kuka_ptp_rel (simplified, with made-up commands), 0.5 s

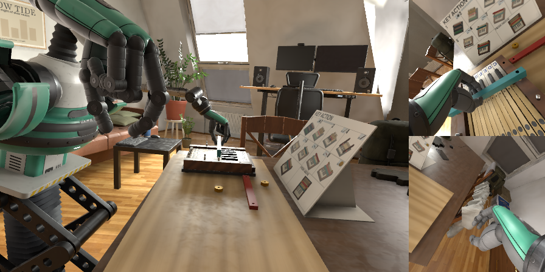R joints 146 97 -95 123 -91 91 -154, 420 -383 304, 1 0 -100, 100 -1 1, 22, tips 15 28 124, 24 65 125, 6 65 125, -10 40 66, -22 39 59. L joints 101 104 -92 122 69 -51 32, 472 429 110, 6 -1 -100, -99 -11 -6, 9, tips 15 -35 124, 23 -58 126, 7 -59 125, -10 -43 56, -22 -42 51. Torso joints 166. Base. Camera 545 -659 352, -12 97 -20, 99 14 5

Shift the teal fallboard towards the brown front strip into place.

L: PTP_REL {A1 -1.18, A2 -0.02, A3 -1.33, A4 -0.27, A5 -1.44, A6 2.59, A7 1.42}
L: GRIP(0.0)
